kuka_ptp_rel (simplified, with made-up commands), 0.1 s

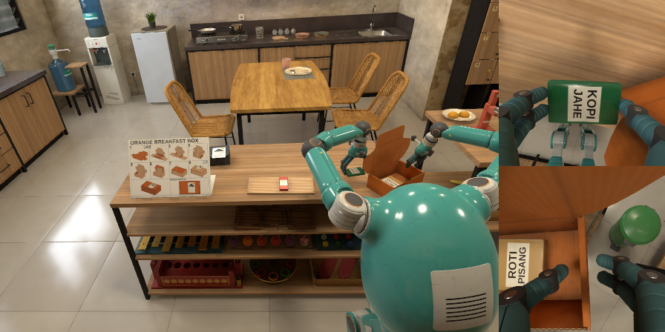R joints 100 88 -72 100 -83 65 -77, 580 -313 892, 29 18 -94, 40 -91 -6, 33, tips 0 -25 145, 12 25 146, -12 26 146. L joints 123 37 -81 79 -85 86 -19, 565 -5 911, 10 0 -99, 4 -100 0, 85, tips 0 54 146, 12 -48 147, -12 -48 147. Torso joints 387. Base. Camera -697 617 1813, 84 -7 -54, -12 -99 -6

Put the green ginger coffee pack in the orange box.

R: PTP_REL {A1 -0.87, A2 -0.23, A3 -0.37, A4 0.43, A5 -1.29, A6 -1.15, A7 0.60}
R: GRIP(29.1)
L: PTP_REL {A1 0.01, A2 0.04, A3 0.01, A4 0.08, A5 0.00, A6 0.00, A7 0.04}
L: GRIP(70.1)
